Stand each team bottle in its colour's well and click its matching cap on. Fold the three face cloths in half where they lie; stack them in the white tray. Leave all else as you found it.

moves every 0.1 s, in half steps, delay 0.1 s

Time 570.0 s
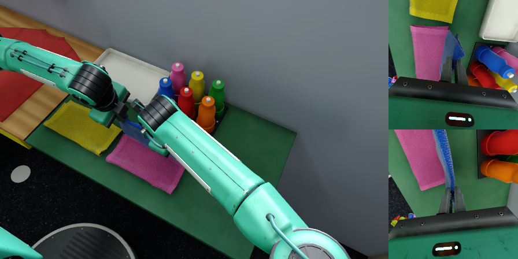C559 R493671343512597523545475585005e539601257 L453672364512597523545474585007e363634391

hold
hold
hold
hold
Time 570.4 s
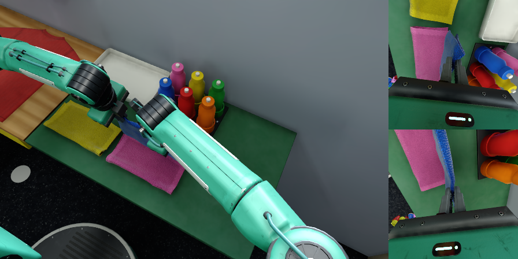C559 R492671343512597523545474585005e539601257 L452672364512597523545474585007e363634391

hold
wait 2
R492498503 L492498503
R487498505 L487498506
R482496508 L482498508502500499500
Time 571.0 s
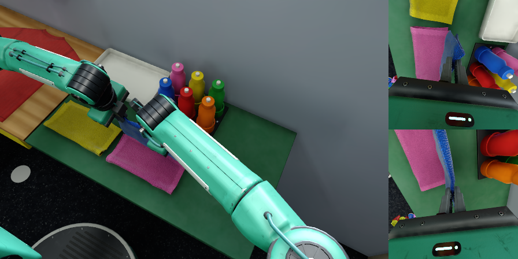C559 R491671344512597523545475585005e539600258 L451672365512597523545474585007e362634392

R479496512502500499500 L477496512
R472496516504500499500 L472496516502500499500
R467496520 L467496520501500497500
R462496524501500497500 L460496524503500497500
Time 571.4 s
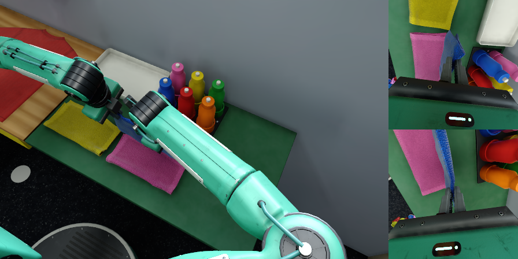C559 R486671348512596524545473585005e537599264 L446671368513596524545473585007e355634394

R456496526503500497500 L455496528504500499500
R449496530e479490556 L452496531504500499500
R446496533504500499500e471486563 L448496533504500499500
R441496537506500498500 L441496537504500499500
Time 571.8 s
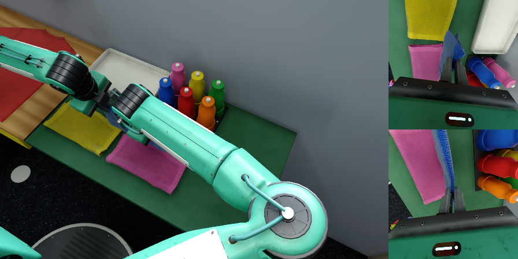C559 R475670355514595526545470584005e532597277 L435671375514595527545470584007e343634396

R439496538506500498500 L437496538504500499500
R437496538504500499500 L436494541506500498500
R438494540503500497500 L438494540506500498500
R438496540505500496500 L440496540504500499500
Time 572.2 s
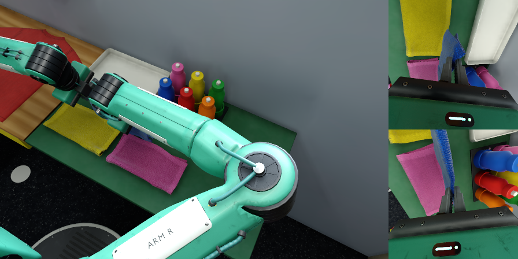C559 R462670364516594529544467584005e523595292 L422670384516594530544466583007e326634396

R441496543506500498500e453494560 L440496542504500499500
R445496548506500498500e454492556 L445496548506500498500
R452496552506500498500 L453496554506500498500
R463498559506500498500 L463496559504498499500
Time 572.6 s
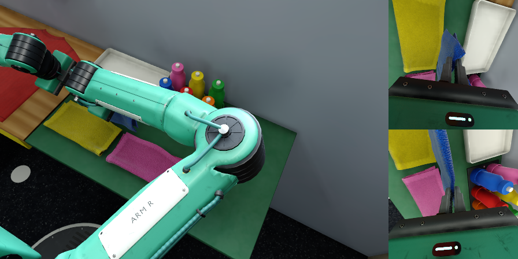C559 R449669375518593533543463582005e513594305 L410670396517593533544463582007e310633394

R476498565506500498500 L475498563504498499500e463492491
R490498569506500498500 L490498569506500498500
R501500571506500498500 L501498570506500498500
R514500571506500498500 L513500568506500498500
